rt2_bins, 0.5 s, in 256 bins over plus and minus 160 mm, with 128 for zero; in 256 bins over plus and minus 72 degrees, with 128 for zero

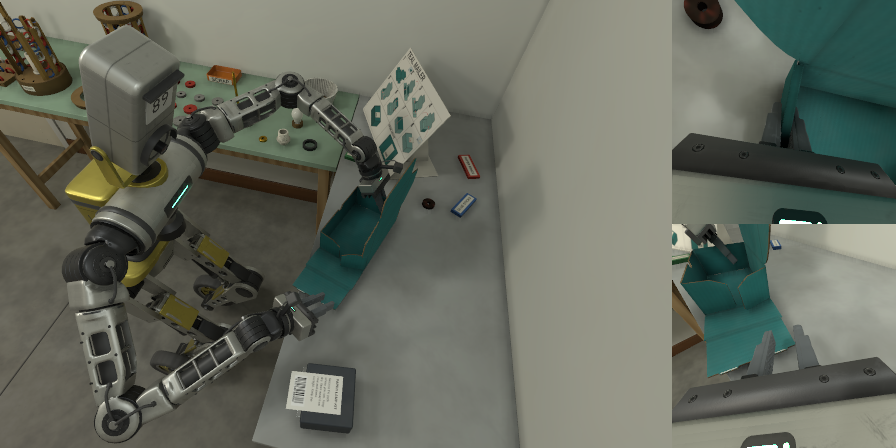R 502 -85 68, 58 72 -38, 81 -55 18, 26. L 596 300 39, 47 -18 -87, -28 -96 5, 9. Base. Camera 571 -484 907, -10 61 -79, 97 24 7

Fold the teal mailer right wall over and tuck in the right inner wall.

0 126 105 113 127 126 125 195 91 142 128 120 129 138 243 128 128 128
